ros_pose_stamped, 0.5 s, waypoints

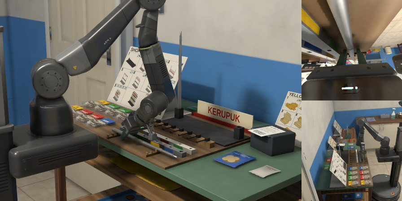R 371 -4 26, -1 71 -71, -100 -1 0, 30. Base. Camera -607 -1383 617, 60 76 -26, 78 -62 1
pose: {position: {x: 0.3713, y: -0.0044, z: 0.0262}, orientation: {x: -0.657, y: 0.650, z: 0.272, w: 0.268}}
gripper: {position: 0.0304}
base: {forward: 0.0000, left: 0.0000, turn_left: 0.000}

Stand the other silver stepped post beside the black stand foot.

pose: {position: {x: 0.3716, y: -0.0043, z: 0.0259}, orientation: {x: -0.657, y: 0.651, z: 0.271, w: 0.267}}
gripper: {position: 0.0004}
base: {forward: 0.0000, left: 0.0001, turn_left: 0.000}
